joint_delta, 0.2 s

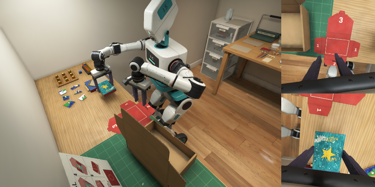R joints 95 2 -72 60 -95 109 -45, 529 -5 946, 0 0 -100, 97 22 0, 100. L joints 131 63 -104 110 -65 105 -104, 377 304 1005, 0 0 -100, 46 -89 0, 50. Torso joints 252. Base. Camera 610 958 1683, -26 -70 -66, -92 40 -7

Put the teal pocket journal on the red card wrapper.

R500500500499500500500490 L477504494516482476504500 B500500500
